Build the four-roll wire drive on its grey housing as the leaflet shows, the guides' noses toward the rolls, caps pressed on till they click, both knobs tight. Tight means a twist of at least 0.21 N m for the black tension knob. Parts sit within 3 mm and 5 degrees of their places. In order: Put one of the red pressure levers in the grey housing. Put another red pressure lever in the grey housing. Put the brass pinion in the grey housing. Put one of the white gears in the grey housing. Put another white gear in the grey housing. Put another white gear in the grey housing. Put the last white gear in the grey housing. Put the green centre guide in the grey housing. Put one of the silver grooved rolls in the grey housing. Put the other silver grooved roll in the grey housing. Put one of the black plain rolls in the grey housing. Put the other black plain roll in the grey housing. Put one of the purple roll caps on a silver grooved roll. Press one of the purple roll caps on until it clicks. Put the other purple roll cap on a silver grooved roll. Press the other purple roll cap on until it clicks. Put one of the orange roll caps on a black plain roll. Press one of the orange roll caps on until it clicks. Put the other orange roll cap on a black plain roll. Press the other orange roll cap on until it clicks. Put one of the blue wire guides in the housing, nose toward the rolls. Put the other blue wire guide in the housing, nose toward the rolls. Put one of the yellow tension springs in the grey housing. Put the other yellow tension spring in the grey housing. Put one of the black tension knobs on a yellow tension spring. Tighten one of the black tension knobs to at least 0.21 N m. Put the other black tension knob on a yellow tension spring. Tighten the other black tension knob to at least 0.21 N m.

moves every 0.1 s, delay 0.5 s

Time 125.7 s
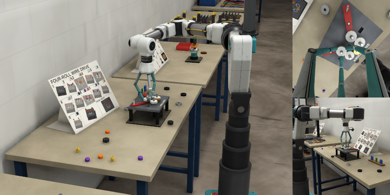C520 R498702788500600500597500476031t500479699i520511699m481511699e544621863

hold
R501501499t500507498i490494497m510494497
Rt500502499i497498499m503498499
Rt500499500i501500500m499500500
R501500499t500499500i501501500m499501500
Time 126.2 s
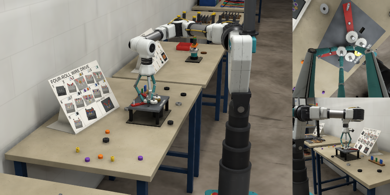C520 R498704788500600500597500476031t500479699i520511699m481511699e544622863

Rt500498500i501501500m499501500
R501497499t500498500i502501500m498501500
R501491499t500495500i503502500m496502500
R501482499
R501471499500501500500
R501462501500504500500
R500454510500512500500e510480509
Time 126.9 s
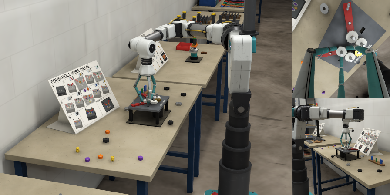C520 R498705788500600500597500476036t500476699i522513699m479513699e544622862

R499452522500520500500e517478514
R498460537500525500500m499500500
R497474549500527500500
R496488556500527500500
R496496559500527500500
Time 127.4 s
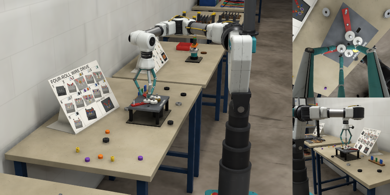C520 R498694789500600500596500473044t500472699i525514699m476515699e545619863

R496501560501527500500
R496504560501528500500
R496507560501528500500
R496510559500527500500
R496514558500527500500e524503511
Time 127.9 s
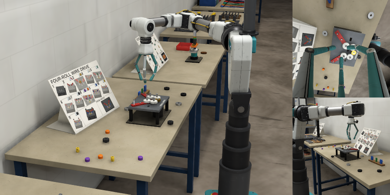C520 R496681808499600500579500439044t500472699i525514699m475515699e556613872

R496516557501527500500
R495518557501527500500
R496519556501527501500
R496523555501527501500
R497525553501527501500
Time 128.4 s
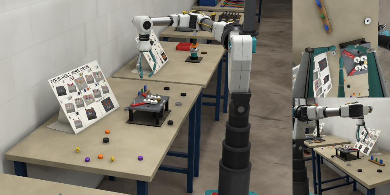C520 R494685836500600500546500411044t500472699i525514699m475515699e570615879

R497530547500526500500
R498533539500524500500
R499534527501520500500
R499532516501515501500
R500527507501509501500
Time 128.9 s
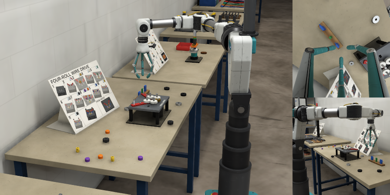C520 R491694862500600500505500400044t500472699i525514699m475515699e578617883

R501520503
R501512500
R501507499
R501503498
R501501498
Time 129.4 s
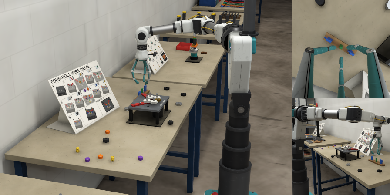C520 R490709877500600500473500404044t500472699i525514699m475515699e579622883

hold
hold
hold
Rt500505500i496497500m504498500
Rt500510500i491495500m509495500
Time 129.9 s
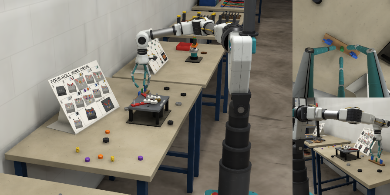C520 R490715877500600500471500404044t500472699i525514699m475515699e578624883

Rt500502500i497498500m503498500
Rt500506499i491495498m509495498
Rt500503500i497498500m502499500
Rt500501500i498499500m502499500
Rt500505499i494496499m506496499
Rt500500501i499500500m500500501
Rt500504499i496497499m504498499
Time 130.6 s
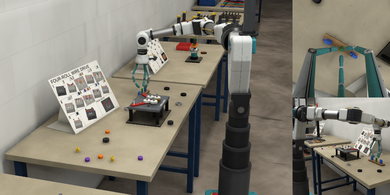C520 R490715877500600500471500404030t500479699i518511699m481511699e578624883

Rt500498501i504502501m497502501
R501500499i504502501
R500504499
R500508498
R500510498
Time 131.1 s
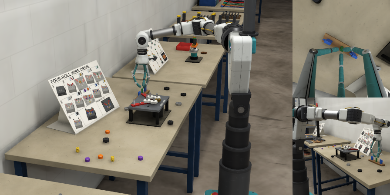C520 R490715877500600500471500404018t500483699i512507698m487508699e578624883

R501509498
R501507499
hold
hold
R501499498
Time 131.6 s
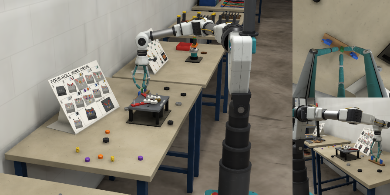C520 R490717877500600500471500404022t500482700i515509699m485509699e578624882

hold
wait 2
Rt500505500i496498500m503498500
hold
Rt500505500i496498500m503498500
Rt500505500i496498500m503498500
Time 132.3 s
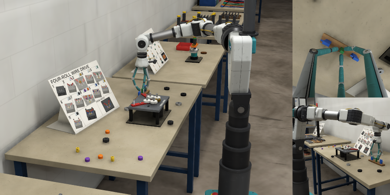C520 R490720877500600500471500404022t500482700i515509699m485509699e577625882

Rt500505500i496498500m503498500
Rt500505500i496498500m504498500
Rt500502499i497498499m503498499
Rt500506497i492495496m508495496
Rt500510496i487492494m513493494
hold
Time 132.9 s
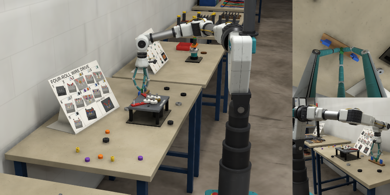C520 R490720877500600500471500404010t500490700i510506699m489506699e577625882

R501494499i488494495e498496499
R501487498t500508497
R502477495i487494495
R503467489
R505460478
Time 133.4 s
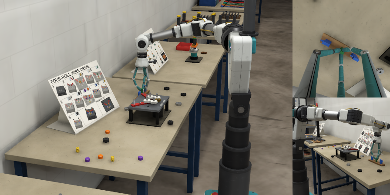C520 R490720877500600500471500404006t500492699i509505699m490505699e577625882

R507459463
R510463450
R511469442
R512473438
R512475436
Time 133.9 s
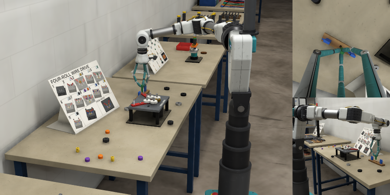C520 R490712875499600500471500404006t500493699i509505699m490505699e578622883

R513476436e486493495
R513476436e482491493
R513477436
R513479435
R513483435m513495495
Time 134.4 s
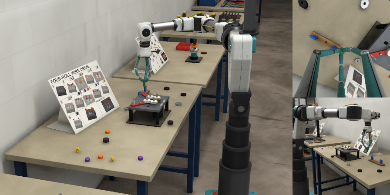C520 R494697852499600501471501404006t500493699i509505699m490505699e579619883

R512487434
R512493436e467495481
R512499439
R510510450
R507522468499499500500
